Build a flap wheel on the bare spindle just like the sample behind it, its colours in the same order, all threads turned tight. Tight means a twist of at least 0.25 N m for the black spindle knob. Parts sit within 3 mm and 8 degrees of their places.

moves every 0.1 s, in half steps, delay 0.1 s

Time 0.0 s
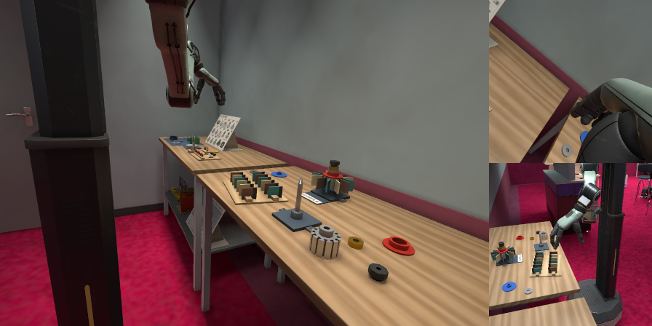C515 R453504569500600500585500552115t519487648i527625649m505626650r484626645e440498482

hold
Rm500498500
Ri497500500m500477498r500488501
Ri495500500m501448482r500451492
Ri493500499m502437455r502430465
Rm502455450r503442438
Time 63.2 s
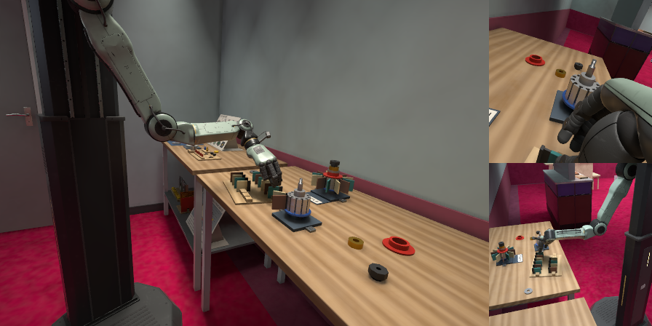C515 R536580471537593496527486405014t520539648i531572650m509573649r487548579e428527459

R500520500
R498508499
hold
hold
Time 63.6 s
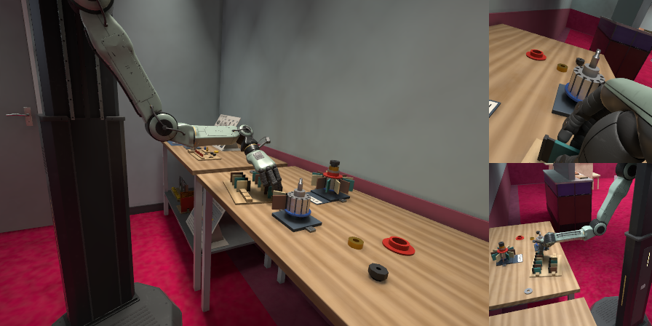C515 R536583471537593497527486405014t520539648i531572650m509573649r487548579e428527459

hold
hold
Rt500503500i500496500m500497500
R500500500t500504500i500495500m500496500
Ri500494500m500496500
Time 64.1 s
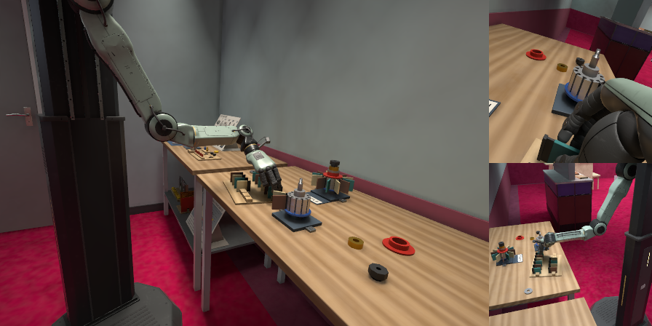C515 R536583471537593497527486405011t520541648i531570650m509571649r487548579e428527459

Rt500504500i500494500m500496500
Ri500494499m500496500
Rt499501500i500499499m500496500
Rt500499500m500495500
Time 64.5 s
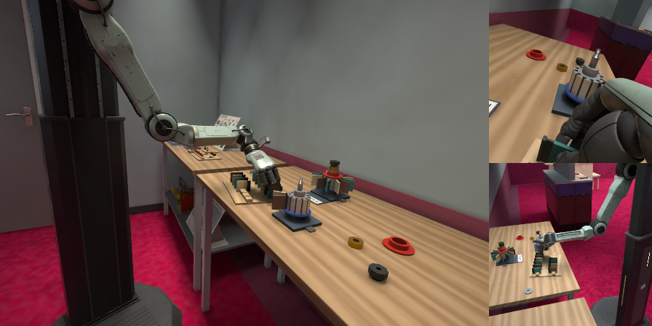C515 R536583471537593497527486405003t520543649i532565650m509566650r487548579e428527459

Rt500504499i499497500m499500500
Rt501510497i498494499m499498498r500500498
Rt501516495i498492497m499496497r500500496
R500500500t501516495i498492497m500494497
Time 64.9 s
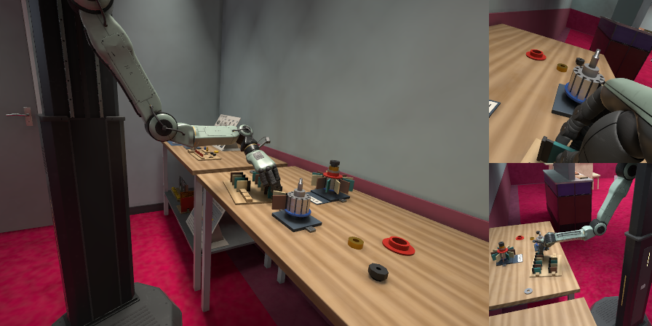C515 R536583471537593497527486405001t520544648i531564650m508565649r487548578e428527459

R500498500i498491497r500500496
R500486500500502500500r500500497
R500468500m499494497r500500497
R499446495500498500500r500501497
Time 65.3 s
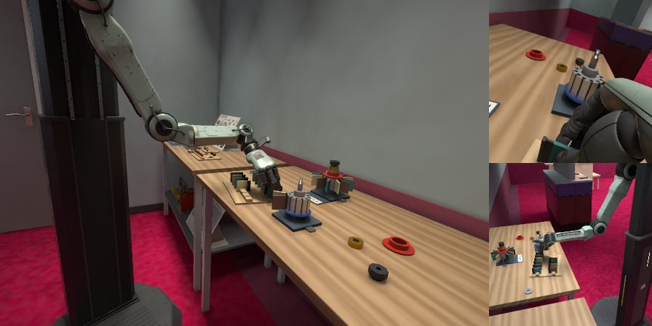C515 R536581471537593496526486404000t520545648i531564650m509565649r487548573e429527459

R496428484500496500500
R490424462502494501500r500501497
R484434437502490501500
R480452416500484500500r500501498
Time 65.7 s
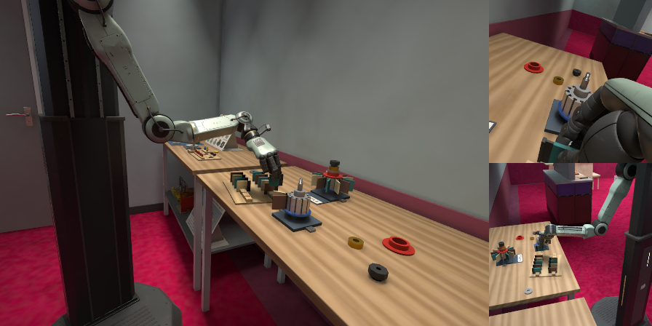C515 R534566466536593499530487406000t519545648i531564650m508565649r487550570e424530453

R480468404500482500500
R488476400502482501500r500502498
R501478398502482501500
R513478401500482500500
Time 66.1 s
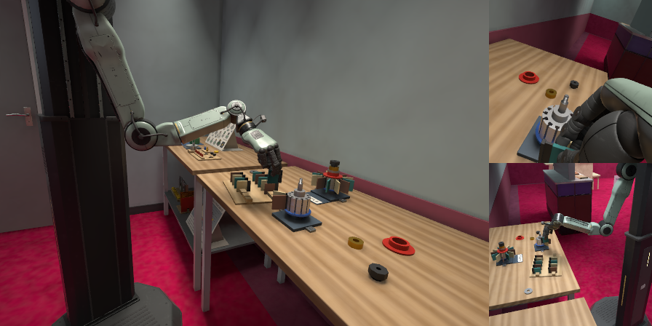C515 R531558445535593506544489411000t519545648i531564650m508565649r487551568e415535442

R520480405501482498500
R522492413501484498500
R522508425500486500500
R516520449500490500500
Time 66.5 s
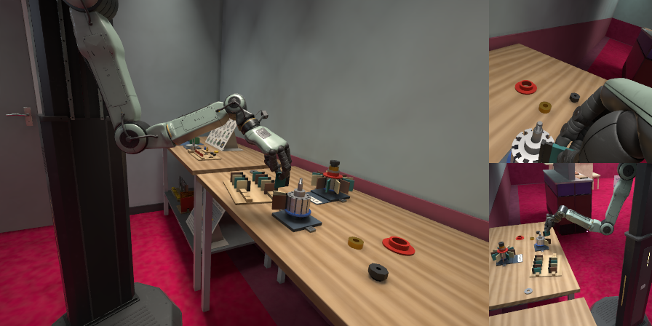C515 R536556425534593512556490417000t519545648i531564650m508565649r487552567e415535436

R508524475
R501520494
hold
hold
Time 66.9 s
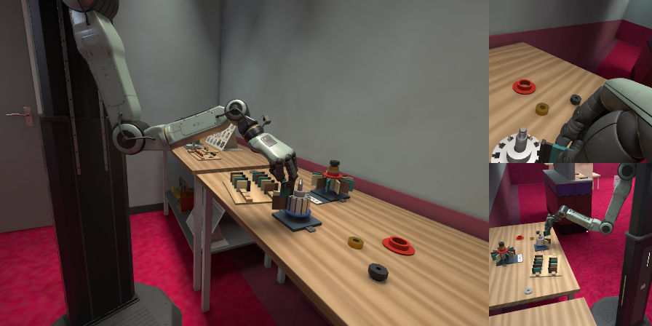C515 R537560419534593513558490419000t519545648i531564650m508565649r487552567e414535435

R500500500
hold
R500502500503504499500
R499502502507510497500
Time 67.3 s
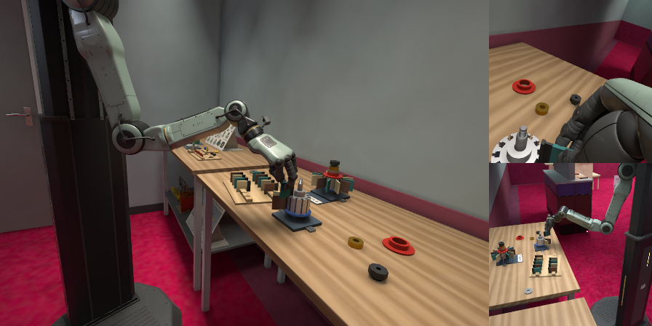C515 R537560419534593513557490418000t519545648i531564650m508565649r487552567e414535435

R499500502508512495500
R499500502508510495500
R499500502507506497500
R500502500
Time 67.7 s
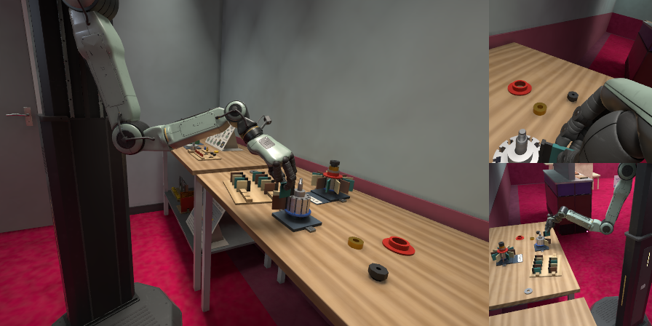C515 R537560420538591515551493414000t519545648i531564650m508565649r487552567e414535436

R500504500
R500508500
R500510500
R500508500
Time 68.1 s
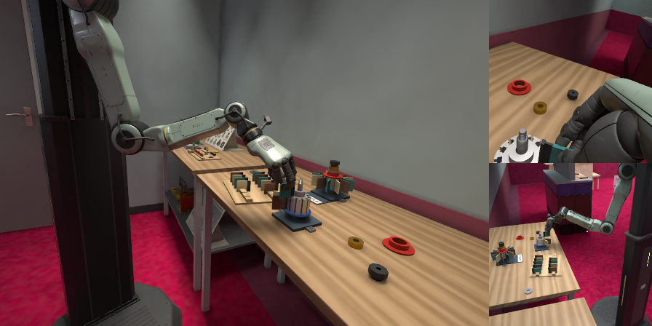C515 R537562420538591516551494414000t519545648i531564650m508565649r487552567e414535436

R500508500
R500510500t503514495i498491496m499495498
R500508500
hold
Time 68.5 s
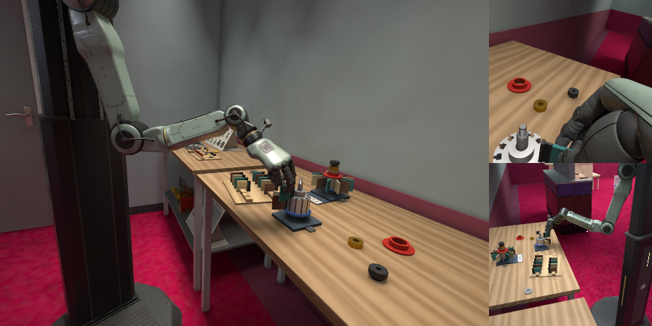C515 R537564420538591516550494414000t519545648i531563650m508565649r487552567e413535436

hold
hold
R500516500
R500534500
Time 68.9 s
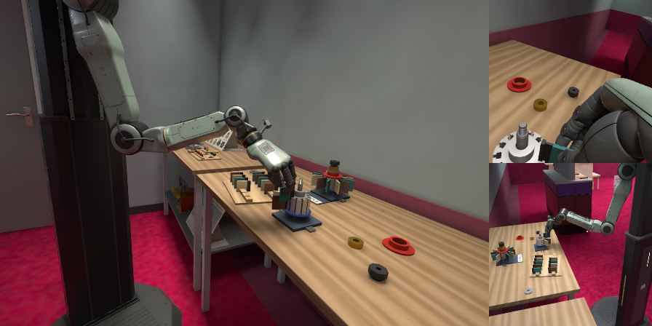C515 R537565420538591516550494414000t519545648i531563650m507565649r487552567e413535436

R500542500
R500540500500502500500
R498528503500506500500
R496514507498510499500
